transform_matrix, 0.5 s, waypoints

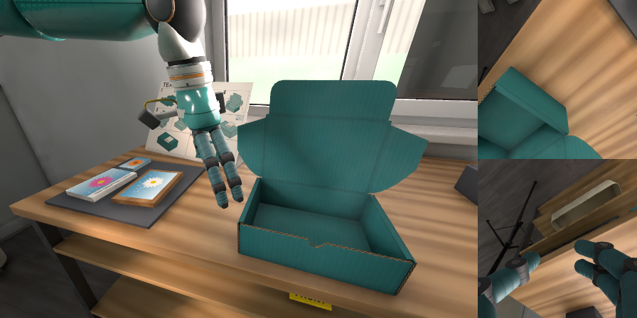R 425 -207 933, 23 -1 -97, 1 100 -1, 35, tips 0 -27 145, 12 25 146, -12 25 147. L 342 311 905, 14 -2 -99, 34 94 2, 126, tips 0 91 134, 12 -92 135, -12 -92 135. Base. Head 46 24. Camera 172 66 1064, 64 65 -41, 72 -70 0
right matrix: -0.973 0.007 0.230 0.425 0.005 1.000 -0.011 -0.207 -0.230 -0.010 -0.973 0.933; gripper: 0.035; thumb: 0.000 -0.027 0.145; index: 0.012 0.025 0.146; middle: -0.012 0.025 0.147
left matrix: -0.929 0.344 0.138 0.342 0.344 0.939 -0.025 0.311 -0.138 0.025 -0.990 0.905; gripper: 0.126; thumb: 0.000 0.091 0.134; index: 0.012 -0.092 0.135; middle: -0.012 -0.092 0.135
base: 0.000 0.000 0.000
head: 0.798 0.427

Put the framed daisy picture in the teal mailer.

right matrix: -0.973 0.007 0.230 0.425 0.005 1.000 -0.012 -0.207 -0.230 -0.011 -0.973 0.933; thumb: 0.000 -0.027 0.146; index: 0.012 0.026 0.147; middle: -0.012 0.026 0.147
left matrix: -0.758 0.651 0.047 0.306 0.651 0.759 -0.025 0.453 -0.052 0.012 -0.999 0.879; thumb: 0.000 0.092 0.134; index: 0.012 -0.091 0.136; middle: -0.012 -0.091 0.135
